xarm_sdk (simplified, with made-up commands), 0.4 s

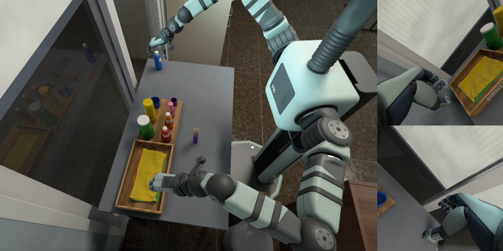R 588 -379 228, -1 0 -100, 96 -26 0, 64, tips 12 1 105, 17 77 105, 4 78 106, -10 78 103. L 563 276 257, 13 -5 -99, -96 25 -14, 24, tips 12 -21 104, 17 -58 105, 3 -58 105, -10 -58 102. Base. Camera 500 461 971, -5 -50 -87, -100 7 1
right.set_servo_cartesian([587.9, -378.7, 228.4, -179.7, 0.2, 74.7])
right.set_gripper_position(675)
right.move_thumb(12.3, 0.8, 104.5)
right.move_index(17.3, 76.9, 105.4)
right.move_middle(3.6, 77.9, 105.6)
right.move_ring(-10.2, 78.1, 102.6)
left.set_servo_cartesian([563.5, 276.4, 256.8, -171.9, -0.8, -105.0])
left.set_gripper_position(257)
left.move_thumb(12.3, -20.8, 104.1)
left.move_index(17.3, -57.7, 105.3)
left.move_middle(3.4, -57.8, 105.2)
left.move_ring(-10.3, -57.9, 102.4)
base.move(0.0, 0.0, 0.0)

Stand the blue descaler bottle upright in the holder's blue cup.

right.set_servo_cartesian([598.5, -454.1, 227.9, -180.0, 0.3, 70.0])
right.move_thumb(12.3, 0.7, 104.5)
right.move_index(17.3, 76.6, 105.4)
right.move_middle(3.7, 78.1, 105.6)
right.move_ring(-10.2, 78.3, 102.6)
left.set_servo_cartesian([563.4, 276.1, 257.0, -171.9, -0.7, -104.9])
left.set_gripper_position(262)
left.move_thumb(12.8, -20.0, 104.7)
left.move_index(17.3, -58.2, 105.2)
left.move_middle(3.4, -58.5, 105.8)
left.move_ring(-10.3, -57.3, 101.9)
